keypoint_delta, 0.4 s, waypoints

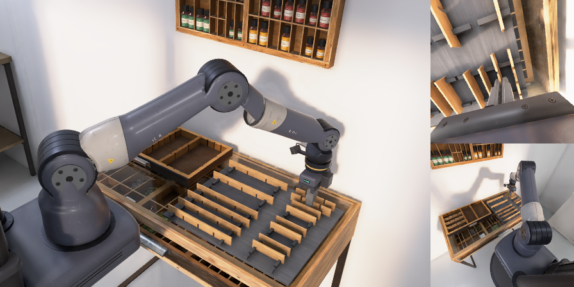R 294 752 947, 0 100 0, 60 0 80, 4. Base. Camera 780, 1 51 86, 100 -3 0

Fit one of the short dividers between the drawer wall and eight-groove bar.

R500486500503500504497500497 B500500500
